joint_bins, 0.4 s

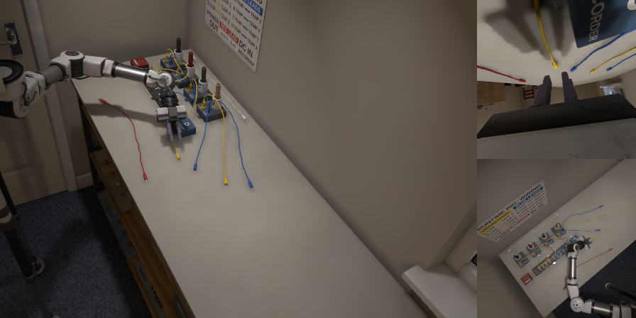R joints -50 78 92 91 -125 -67 -108, 754 -126 905, -15 -75 -64, 98 -20 0, 22. Torso joints 662. Base. Camera 228 -1294 2047, 42 59 -69, 86 -49 10

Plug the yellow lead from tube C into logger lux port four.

128 127 129 128 129 129 128 50 128 128 128 128
